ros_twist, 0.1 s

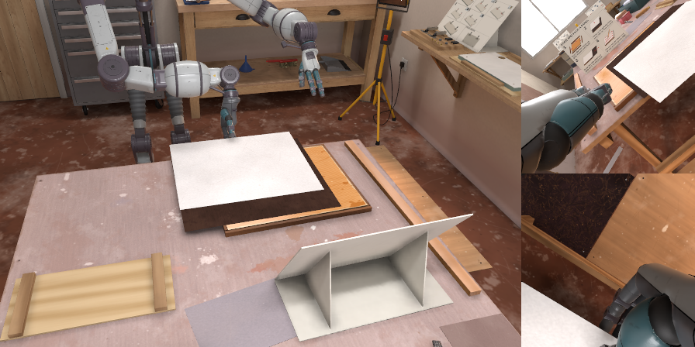R 600 274 786, 96 -2 -26, -26 0 -97, 16, tips 21 40 153, 30 76 154, 6 76 154. L 461 643 886, 15 11 -98, -99 9 -14, 35, tips 72 -128 92, 37 -177 119, 7 -189 126. Base. Camera 2102 10 1678, -79 20 -57, 24 97 2

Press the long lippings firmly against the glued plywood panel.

right_twist: {linear: {x: -0.101, y: 0.002, z: 0.012}, angular: {x: 0.07, y: 0.08, z: 0.02}}
right_gripper: {position: 0.016}
right_thumb: {thumb_x: 0.000, thumb_y: 0.000, thumb_z: 0.000}
right_index: {index_x: 0.000, index_y: 0.000, index_z: 0.000}
right_middle: {middle_x: 0.000, middle_y: 0.000, middle_z: 0.000}
left_twist: {linear: {x: 0.000, y: 0.000, z: 0.000}, angular: {x: 0.00, y: 0.00, z: 0.00}}
left_gripper: {position: 0.035}
left_thumb: {thumb_x: 0.000, thumb_y: 0.000, thumb_z: 0.000}
left_index: {index_x: 0.000, index_y: 0.000, index_z: 0.000}
left_middle: {middle_x: 0.000, middle_y: 0.000, middle_z: 0.000}
cmd_vel: {linear: {x: 0.000, y: 0.000}, angular: {z: 0.00}}
